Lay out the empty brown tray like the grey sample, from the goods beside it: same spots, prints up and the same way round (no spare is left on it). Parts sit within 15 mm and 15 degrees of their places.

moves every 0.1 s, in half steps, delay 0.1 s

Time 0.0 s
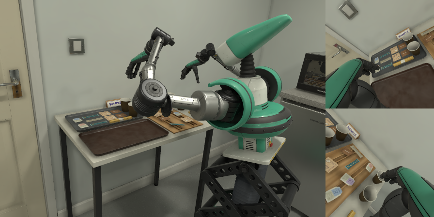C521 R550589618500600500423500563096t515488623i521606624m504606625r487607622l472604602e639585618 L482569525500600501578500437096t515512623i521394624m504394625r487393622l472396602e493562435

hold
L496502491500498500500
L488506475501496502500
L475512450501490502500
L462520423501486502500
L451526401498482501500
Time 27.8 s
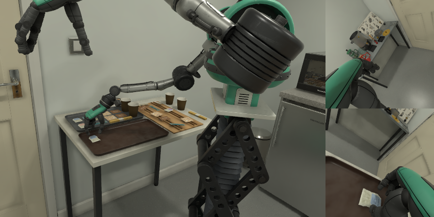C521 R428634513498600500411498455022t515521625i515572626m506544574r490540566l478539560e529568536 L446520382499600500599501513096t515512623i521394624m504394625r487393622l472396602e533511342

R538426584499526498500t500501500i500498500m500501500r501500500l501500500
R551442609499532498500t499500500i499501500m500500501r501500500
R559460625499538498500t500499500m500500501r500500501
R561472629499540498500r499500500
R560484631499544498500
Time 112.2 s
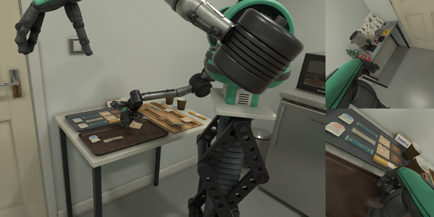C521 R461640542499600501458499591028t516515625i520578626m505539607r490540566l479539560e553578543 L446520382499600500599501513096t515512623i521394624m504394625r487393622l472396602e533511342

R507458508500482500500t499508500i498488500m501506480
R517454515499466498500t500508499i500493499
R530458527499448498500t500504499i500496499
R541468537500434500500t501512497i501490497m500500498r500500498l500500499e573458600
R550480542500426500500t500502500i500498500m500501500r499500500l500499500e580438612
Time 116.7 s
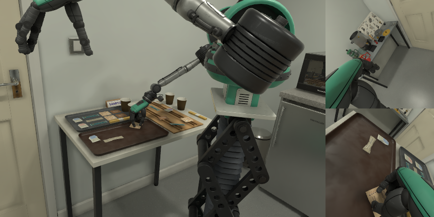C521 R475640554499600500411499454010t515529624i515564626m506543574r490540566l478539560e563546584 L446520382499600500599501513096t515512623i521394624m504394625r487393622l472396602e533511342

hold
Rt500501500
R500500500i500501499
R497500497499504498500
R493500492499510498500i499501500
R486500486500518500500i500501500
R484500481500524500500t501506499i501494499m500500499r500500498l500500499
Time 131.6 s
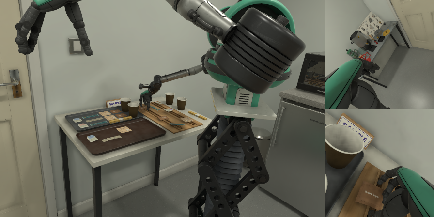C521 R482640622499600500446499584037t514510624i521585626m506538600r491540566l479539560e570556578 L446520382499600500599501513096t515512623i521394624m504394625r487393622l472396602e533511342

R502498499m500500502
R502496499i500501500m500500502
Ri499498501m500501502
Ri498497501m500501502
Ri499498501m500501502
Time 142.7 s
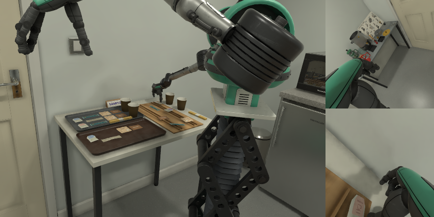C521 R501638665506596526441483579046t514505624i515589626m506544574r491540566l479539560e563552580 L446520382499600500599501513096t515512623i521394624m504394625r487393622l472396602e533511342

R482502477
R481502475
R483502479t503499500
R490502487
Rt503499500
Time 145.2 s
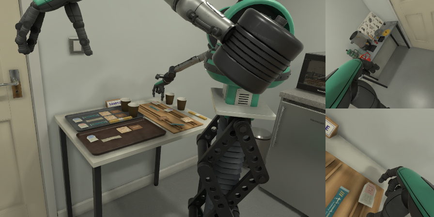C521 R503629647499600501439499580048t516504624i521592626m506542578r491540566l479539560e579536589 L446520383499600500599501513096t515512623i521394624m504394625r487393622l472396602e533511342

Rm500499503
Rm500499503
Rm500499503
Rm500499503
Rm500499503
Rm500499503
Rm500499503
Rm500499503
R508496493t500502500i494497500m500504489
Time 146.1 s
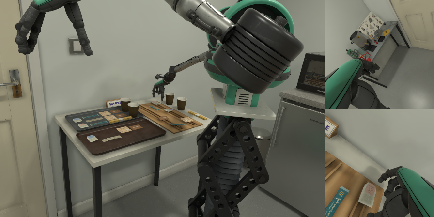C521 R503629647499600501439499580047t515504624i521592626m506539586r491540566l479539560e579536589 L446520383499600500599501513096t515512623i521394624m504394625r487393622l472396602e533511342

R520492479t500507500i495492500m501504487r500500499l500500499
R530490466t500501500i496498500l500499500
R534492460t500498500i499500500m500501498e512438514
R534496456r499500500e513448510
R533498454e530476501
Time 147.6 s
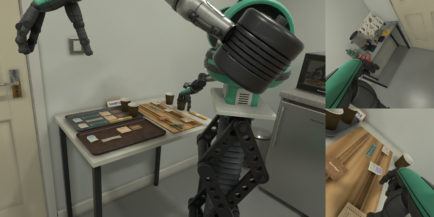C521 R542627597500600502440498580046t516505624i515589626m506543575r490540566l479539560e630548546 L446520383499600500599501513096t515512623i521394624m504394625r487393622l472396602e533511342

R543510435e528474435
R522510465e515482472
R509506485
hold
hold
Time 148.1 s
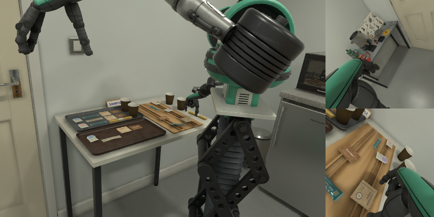C521 R552629583499600501439499580046t516505624i515589626m506543575r490540566l479539560e636545528 L446520383499600500599501513096t515512623i521394624m504394625r487393622l472396602e533511342

hold
Ri505503500m500497501
Rm500499503
Rm500499504
Ri502501500m500500504
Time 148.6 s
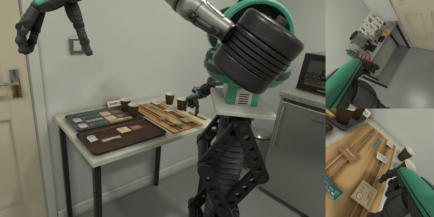C521 R552629583499600501439499580047t515505624i520591626m506541577r490540566l479539560e636545528 L446520382499600500599501513096t515512623i521394624m504394625r487393622l472396602e533511342

Rm500499504
Rm500499503
Rm500499503
Rm500499503
Rm500499503
Rm500499503
Rm500499503
Rm500499503
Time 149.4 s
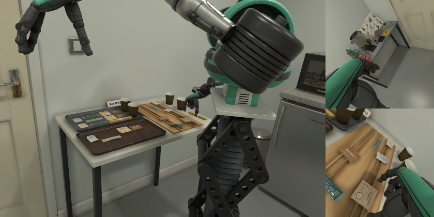C521 R552629583499600501439499580046t515505624i521592626m506539586r490540566l479539560e636545528 L446520383499600500599501513096t515512623i521394624m504394625r487393622l472396602e533511342

Rm500499503
R494506500500502500500m500499503
R481516501500506500500m500499503
R477530503500508500500m500500504
R484546502500510500500m500500504
R492550501500508500500m500500504
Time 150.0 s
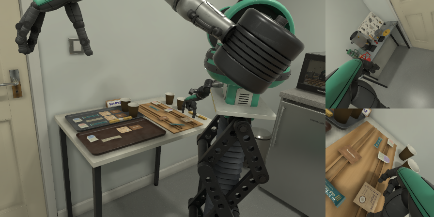C521 R549633583499600501443499582045t515505624i521592626m506538592r490540566l479539560e633550527 L446520383499600500599501513096t515512623i521394624m504394625r487393622l472396602e533511342

R497542499m500500504
R499526498m500500504
R500512500m500500504
Rm500500504
Rm500500504
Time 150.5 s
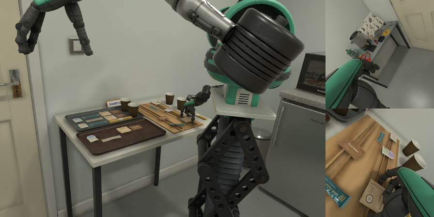C521 R548640583499600501445499583046t514504624i521592626m506538598r490540566l479539560e629556525 L446520382499600500599501513096t515512623i521394624m504394625r487393622l472396602e533511342

Rm500500504
Ri500500499m499501504
R500504500m499501504
R500506500m500501504
Rm500501504
Rm500501504
R502506499i500500501
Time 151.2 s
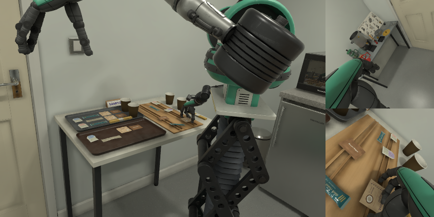C521 R548640583500600500445500583047t514504624i521592625m505539608r490540566l479539560e629556526 L446520382499600500599501513096t515512623i521394624m504394625r487393622l472396602e533511342

Ri500499501
Ri500498501
R502504499
R502500499
R500498500
R500498500i500499500
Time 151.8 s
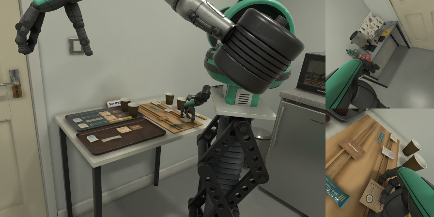C521 R548640583500600500445499583046t514504624i521591626m505540610r490540566l479539560e629556525 L446520382499600500599501513096t515512623i521394624m504394625r487393622l472396602e533511342

Ri500501499
hold
hold
Ri500501500
hold
hold
R500498500
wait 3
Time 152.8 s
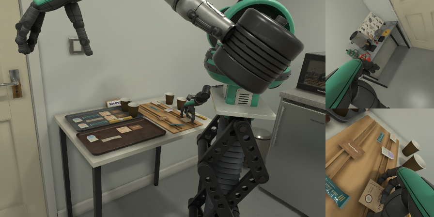C521 R548640583499600501445499583047t515504624i521592625m505540610r490540566l479539560e629556525 L446520383499600500599501513096t515512623i521394624m504394625r487393622l472396602e533511342

Rt501511500i500493500
hold
Rt501509500i500493500
Ri500493500
hold
Ri500494500
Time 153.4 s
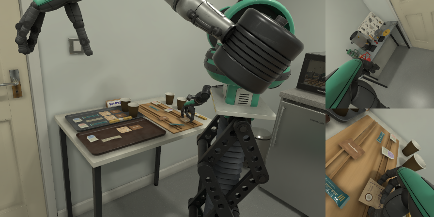C521 R548640583499600501445499583032t516515624i521583625m505540610r490540566l479539560e629556525 L446520383499600500599501513096t515512623i521394624m504394625r487393622l472396602e533511342

hold
hold
hold
hold
R500498500
R500496500
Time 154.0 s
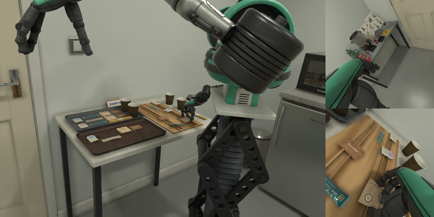C521 R548640583499600501445499583030t516515624i521579625m505540610r490540566l479539560e629556525 L446520383499600500599501513096t515512623i521394624m504394625r487393622l472396602e533511342

R500494500
R501492502
R501488502
R500482500
R499474498
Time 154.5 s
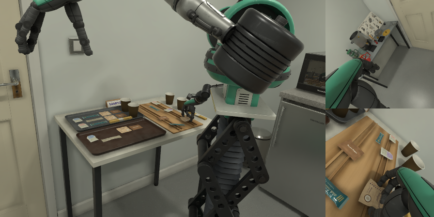C521 R548638583499600501445499583029t516515624i521578625m505540610r490540566l479539560e630555525 L446520383499600500599501513096t515512623i521394624m504394625r487393622l472396602e533511342

R500470500e512484508
R500468500e513482510
R500468500
R500478500
hold
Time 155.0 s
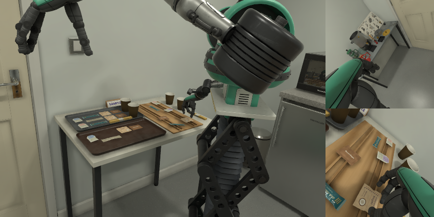C521 R548631583499600501445499584029t516515624i521578625m505540610r490540566l479539560e633551526 L446520383499600500599501513096t515512623i521394624m504394625r487393622l472396602e533511342

hold
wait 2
R508490499500496500500t499496500i495504500m501497486
R516484496500492500500t499490500i495510500m501502467
R523490493500490500500t499490500i495510500
R523502493500492500500
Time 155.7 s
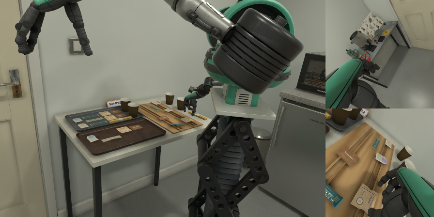C521 R549628583500600501443499582034t516511625i517582625m506537593r490540566l479539560e635548527 L446520383499600500599501513096t515512623i521394624m504394625r487393622l472396602e533511342

R516506496
R506502498500498500500m500502497
hold
hold
hold
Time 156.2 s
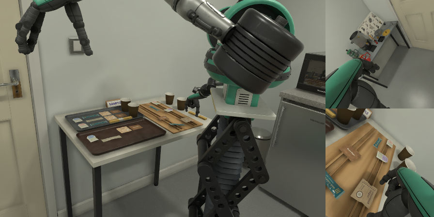C521 R552629582499600501439499580047t515504624i515589625m506543575r490540566l479539560e637545527 L446520383499600500599501513096t515512623i521394624m504394625r487393622l472396602e533511342

hold
Ri505502500m500496500
Rm500499503
Ri505502500m500499504
Rm500500505
Ri501500500
Rm500499503
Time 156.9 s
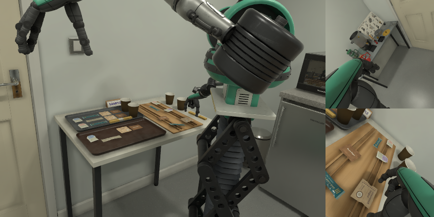C521 R552629582499600501440499580047t515505624i521591625m506541579r490540566l479539560e637545527 L446520383499600500599501513096t515512623i521394624m504394625r487393622l472396602e533511342

Rm500499503
Rm500499503
Rm500499503
Rm500499503
Rm500499503
Rm500499503
Rm500499503
Rm500499503
Rm500499503
R500502500m500500504
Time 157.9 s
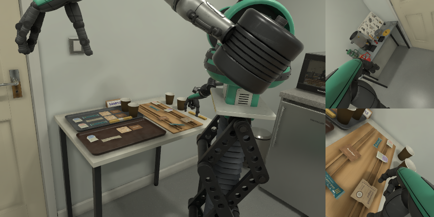C521 R552629582499600501440499580045t515505624i521591625m506538589r490540566l479539560e637545527 L446520383499600500599501513096t515512623i521394624m504394625r487393622l472396602e533511342

Rm500500504
Rm500500504
Rm500500503
Rm500500503
Rm499500503
R492504501500502500500m499500503
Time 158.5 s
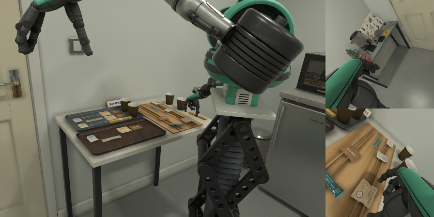C521 R552629582499600501440499580045t515505624i521591625m506538596r490540566l479539560e636545527 L446520383499600500599501513096t515512623i521394624m504394625r487393622l472396602e533511342

R478514505500506500500m500500503
R472530505500508500500m500500503
R478548505500510500500m500500503
R490552502500508500500m500500504
R496544500
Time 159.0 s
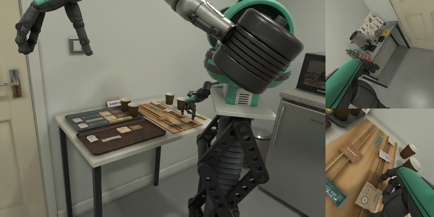C521 R548636583500600501444499583045t515505624i521591625m505538601r490540566l479539560e632553526 L446520383499600500599501513096t515512623i521394624m504394625r487393622l472396602e533511342

R499528498m500501504
R500512500m500501504
Rm500501504
Rm500501504
hold
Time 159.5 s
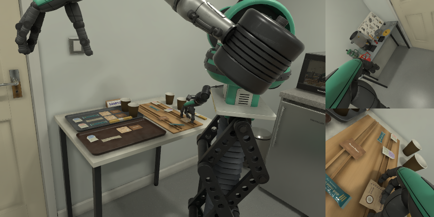C521 R548640582500600500445499584046t514504624i521591625m505539608r490540566l479539560e629556525 L446520382499600500599501513096t515512623i521394624m504394625r487393622l472396602e533511342

hold
R502502499
R502500499
Ri501500501
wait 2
Ri500500499
Ri499503499
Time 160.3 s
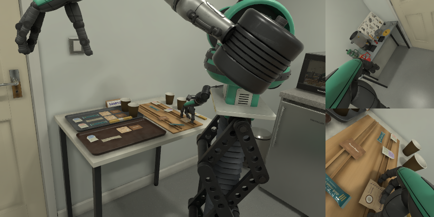C521 R548640582500600501445499584046t515505624i522591626m505540610r490540566l479539560e629556524 L446520382499600500599501513096t515512623i521394624m504394625r487393622l472396602e533511342

hold
Ri499500500
Ri500498500
R501498502
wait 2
R500500500
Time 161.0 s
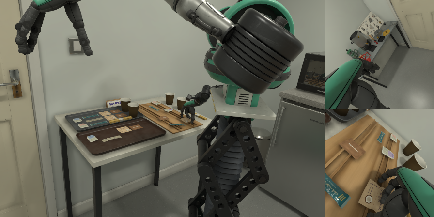C521 R548640583500600501445499584046t515505624i521591625m505540610r490540566l479539560e629556524 L446520383499600500599501513096t515512623i521394624m504394625r487393622l472396602e533511342

hold
Rt501507500i500494500
Ri501493500
Rt501513500i500493500
Rt500514500i500493500
Rt499514500i500494500
Rt499512499i500494500
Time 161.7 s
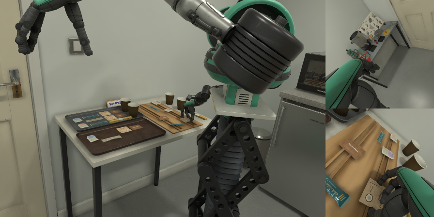C521 R548640582499600501445499584034t516513625i521584625m505540610r490540566l479539560e629556524 L446520382499600500599501513096t515512623i521394624m504394625r487393622l472396602e533511342

Rt499508499
Ri500497500
Rt499503500
hold
hold
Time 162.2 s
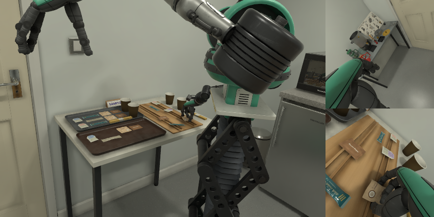C521 R548640582500600501445499584018t515526624i521577625m505540610r490540566l479539560e629556524 L446520382499600500599501513096t515512623i521394624m504394625r487393622l472396602e533511342

hold
hold
R500500500
R500498500
R500494500
R501490502
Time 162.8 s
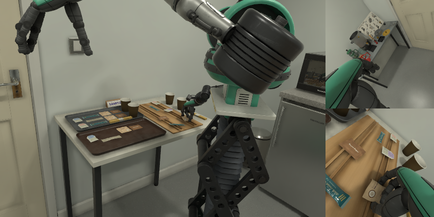C521 R548640582500600501445499584017t515527624i521577625m505540610r490540566l479539560e629556524 L446520382499600500599501513096t515512623i521394624m504394625r487393622l472396602e533511342

R501486502
R500482500
R500476500
R500470500
R500466500
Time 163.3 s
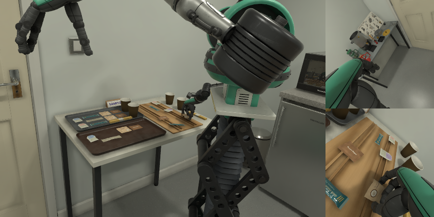C521 R548636583500600501445499584016t514527624i521577625m505540610r490540566l479539560e631554524 L446520383499600500599501513096t515512623i521394624m504394625r487393622l472396602e533511342

R500468500
R500480500
hold
R500498500
hold
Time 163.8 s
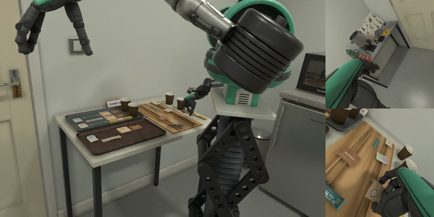C521 R548630582499600501445499584016t514527624i521577625m505540610r490540566l479539560e632552525 L446520383499600500599501513096t515512623i521394624m504394625r487393622l472396602e533511342

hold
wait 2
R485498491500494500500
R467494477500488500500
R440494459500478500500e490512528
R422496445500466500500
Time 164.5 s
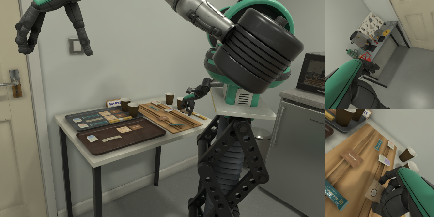C521 R545630580500600501442499581016t514527624i521577625m505540610r490540566l479539560e632552526 L446520383499600500599501513096t515512623i521394624m504394625r487393622l472396602e533511342

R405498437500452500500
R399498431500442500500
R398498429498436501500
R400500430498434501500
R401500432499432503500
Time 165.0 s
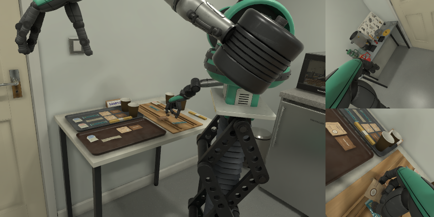C521 R525629566500600501417499556016t514527624i521577625m505540610r490540566l479539560e624557543 L446520382499600500599501513096t515512623i521394624m504394625r487393622l472396602e533511342

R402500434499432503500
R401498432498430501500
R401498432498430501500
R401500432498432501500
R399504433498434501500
